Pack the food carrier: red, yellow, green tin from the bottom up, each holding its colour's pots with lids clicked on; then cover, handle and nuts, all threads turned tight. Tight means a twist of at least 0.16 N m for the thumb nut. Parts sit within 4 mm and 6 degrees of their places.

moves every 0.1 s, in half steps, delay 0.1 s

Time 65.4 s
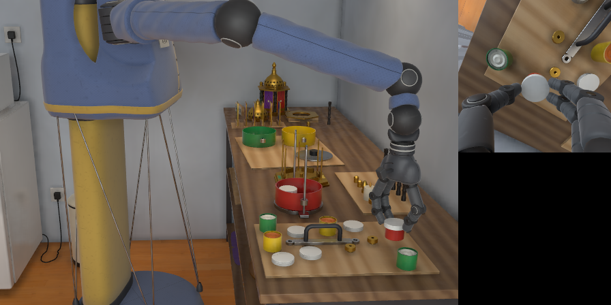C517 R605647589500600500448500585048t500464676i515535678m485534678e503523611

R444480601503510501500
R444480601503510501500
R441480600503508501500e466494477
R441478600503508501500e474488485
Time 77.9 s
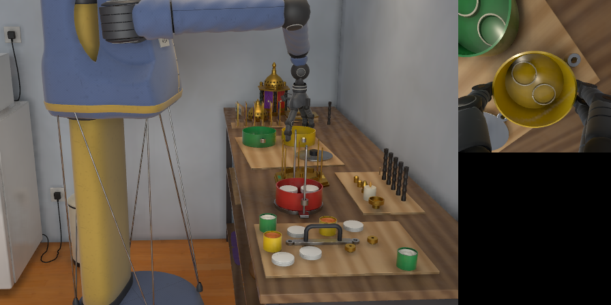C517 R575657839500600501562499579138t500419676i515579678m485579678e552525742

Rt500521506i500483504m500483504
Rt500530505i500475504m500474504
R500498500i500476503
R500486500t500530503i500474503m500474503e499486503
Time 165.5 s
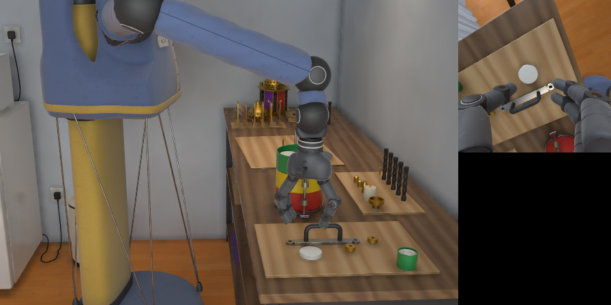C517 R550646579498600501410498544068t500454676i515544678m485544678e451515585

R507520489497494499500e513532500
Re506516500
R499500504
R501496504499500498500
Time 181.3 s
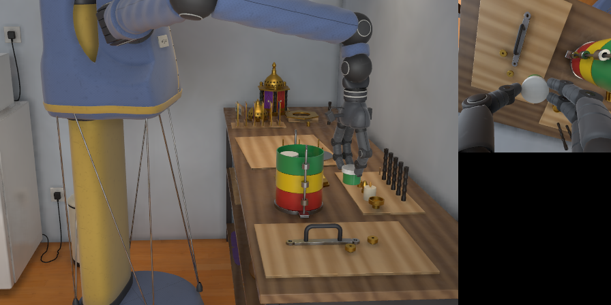C517 R581618622501600500470500595048t500464677i515533678m485535678e477504598

R458446601
R458448601e499468509
R458446599e500452515
R458450599e505452517
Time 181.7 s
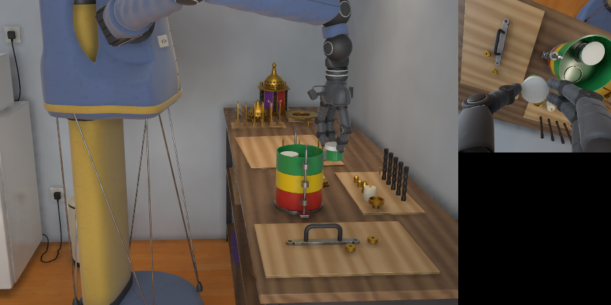C517 R573609640501600500470500595048t500464677i515533678m485535678e475497599

R456454602e509466516
R460474594e512486511
R470512572e517506507
R482542543e520522504
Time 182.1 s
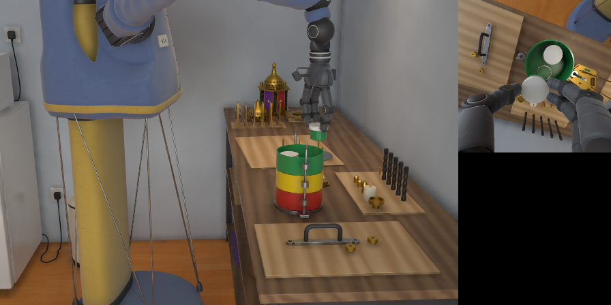C517 R564601660501600500470500595048t500464677i515533678m485535678e476489602

R492544521e515524500
R497528509503498501500e508518498
R497510505
hold
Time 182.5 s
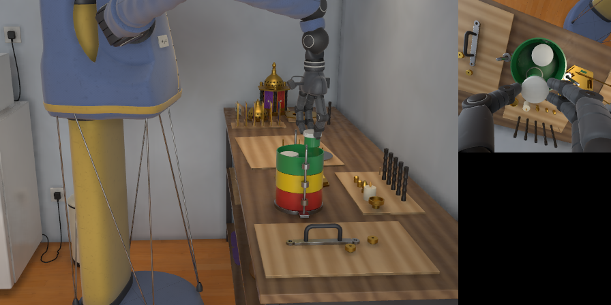C517 R562609665500600501469499595048t500464677i515533678m485535678e480492602

hold
R499496503
hold
hold
R501498502
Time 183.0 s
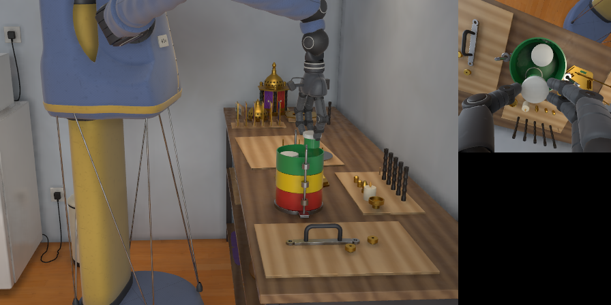C517 R562609666500600501469499595048t500464677i515533678m485535678e479492602

R504498499
hold
hold
hold
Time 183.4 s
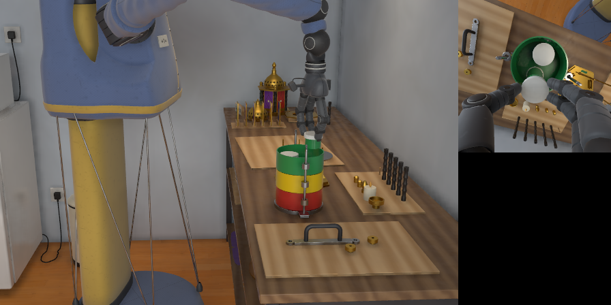C517 R563610665500600501469499595048t500464677i515533678m485535678e480492602

hold
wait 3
R490516501500500492500t500509498i500496499m500494499
R483536499498500486500
R480548498498500488500
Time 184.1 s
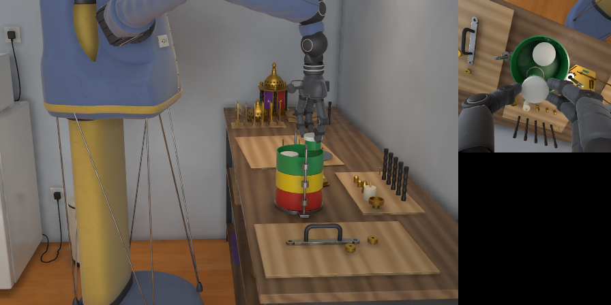C517 R562613665504600500469501595048t500464677i515533678m485535678e477495600

R488548502500500492500
R497538503e498522492
R499526504e501514496
R499516503e498514494
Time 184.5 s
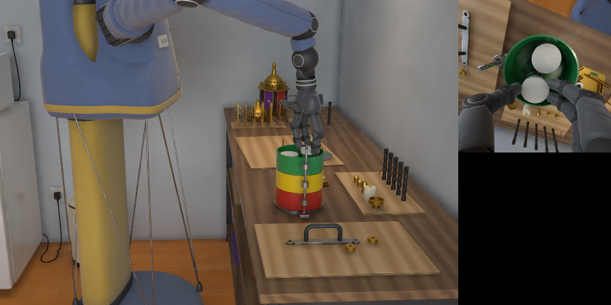C517 R561622665508600500469502595048t500464677i515533678m485535678e476499599

R496510501e499512496
R496506501e496510495
Re499506498
hold
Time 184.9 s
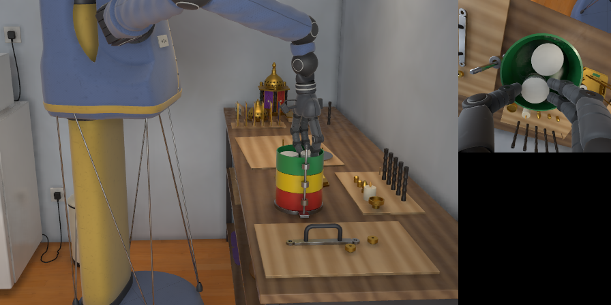C517 R560625664508600500469502595048t500464677i515533678m485535678e477501598

hold
hold
hold
R497494503
hold
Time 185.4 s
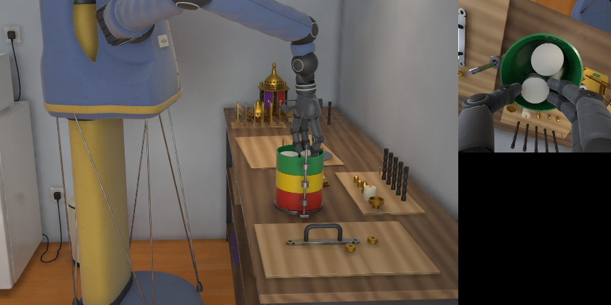C517 R560625664508600500469502595048t500464677i515533678m485535678e477501598

hold
hold
Rt500504499i500498500m500497500
Rt500501500i500499500m500499500
Rt500498500i500501500m500501500
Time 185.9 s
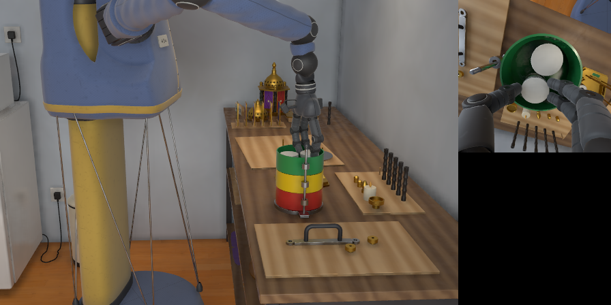C517 R560624665508600500469502595048t500464677i515533678m485536679e477501598

Rt500497500i500503500m500503500
Rt500496500i500504500m500504500
R499498503i500504500
Ri500504500
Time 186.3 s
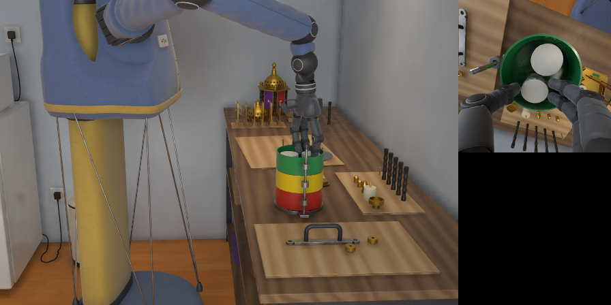C517 R560624665508600500469502595054t500461677i515536678m485538679e477501598

hold
R499490503
R499478503
R500458506501500504500
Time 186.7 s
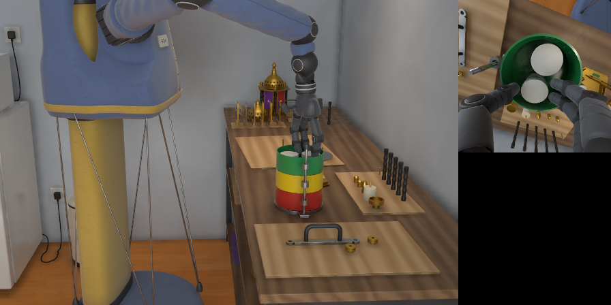C517 R560624665508600500469502595058t500459677i515539678m485540679e477501598

R503436510500502508500e509468514
R512426526499502511500e525456526
R526432555499504511500e551458543
R540450580500504508500t500502499i500498499m500498499e572468555
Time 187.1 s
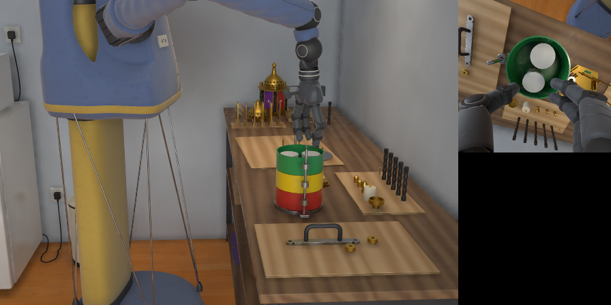C517 R562611668503600501470500595058t500459677i515539678m485540679e482492604

R546476595499506504500t500506499i500496499m500495499e582480562
R544496600501506502500t500502500i500499500m500498500e582492562
R539502603500506500500t500504500i500497500m500497500e577498560
R533504605500506500500t500499500i500500501m500500501e573502561
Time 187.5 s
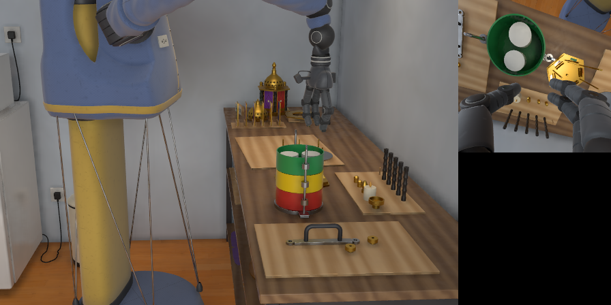C517 R570607685499600501474499596052t500463676i515537678m485537678e495489614

R525510607500506500500e572508563
R521512609501506497500e568512565
R518512610501506497500e563512562
R513514609502506499500m500500499e562516564
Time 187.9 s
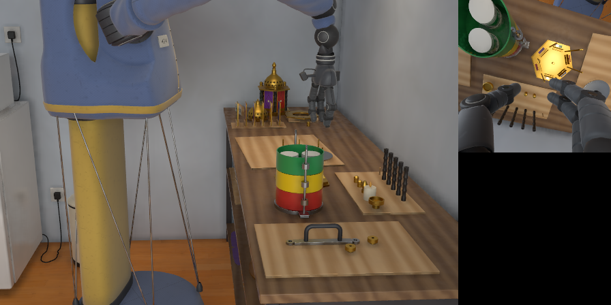C517 R577609706499600500478500598053t500462676i515537678m485537679e511489628

R511516610502506499500e562516571
R509518608e557516570
R507518609501506497500e557520574
R507518609500506500500e555522575
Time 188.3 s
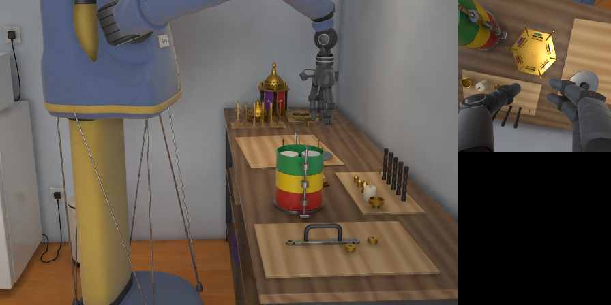C517 R580613729500600501482499598053t500462676i515537678m485537678e524491644

R504520608500506500500e552522578
R505520610502506499500e548522579
R502522608502506499500
R504520608501506497500
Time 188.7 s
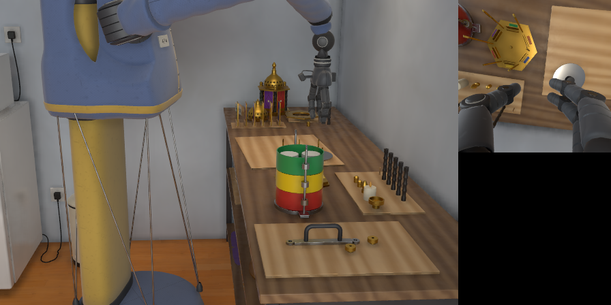C517 R582618752499600500487499599053t500462676i515537678m485537678e535494661

R504520608499506498500
R504524608500506500500e538528589
R503532604502504499500e533532586
R502550587501504497500e529544573
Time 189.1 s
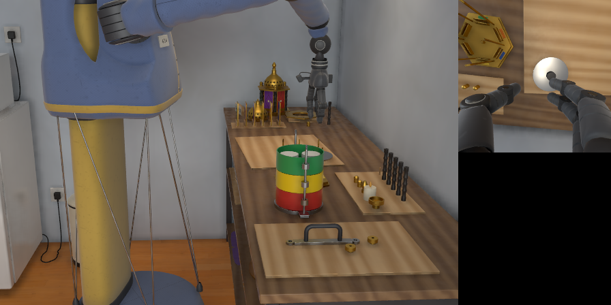C517 R583623774499600500491500600053t500462676i515537678m485537678e544499680

R500574561e525556559
R500584534
R498580515502502499500
R499562503
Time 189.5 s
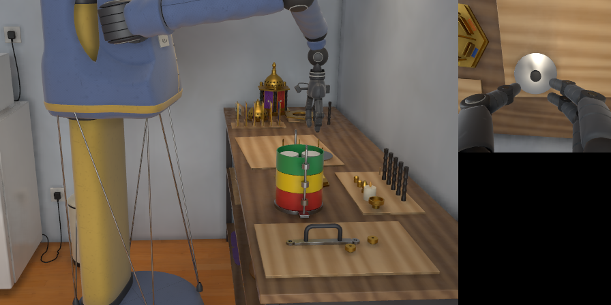C517 R584639788500600500493500600053t500462676i515537678m485537678e550512694

R497540499
R498520501
hold
hold
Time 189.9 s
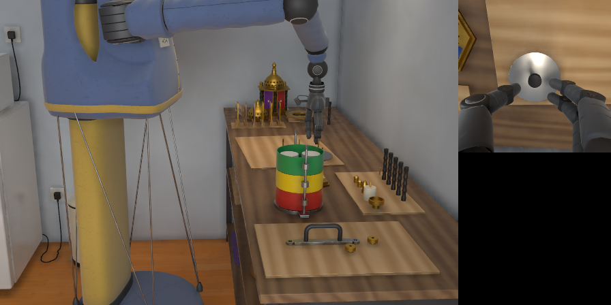C517 R584647788500600501494499600053t500462676i515537678m485537678e551517694

R497498503
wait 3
R499498503
hold
hold
R500520500
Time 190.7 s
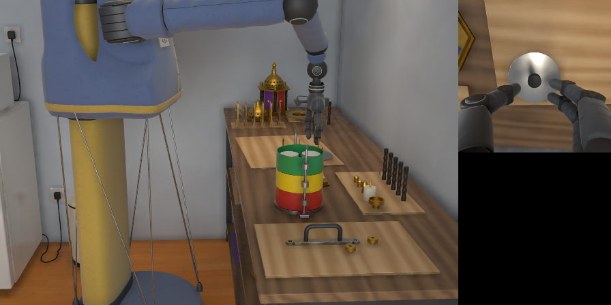C517 R584647788500600501494499600053t500462676i515537678m485537678e551517694

R502542499e504530507
R502552499e505534509
R502546499e504528511
R500536500e502524508
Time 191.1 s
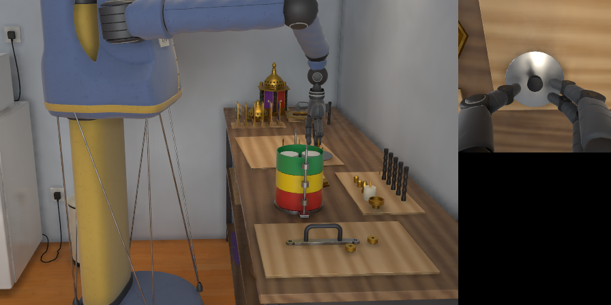C517 R585656788500600501494499600053t500462676i515537678m485537678e552522696

R498522501e502520506
R500508500e501514504
Re501510502
hold
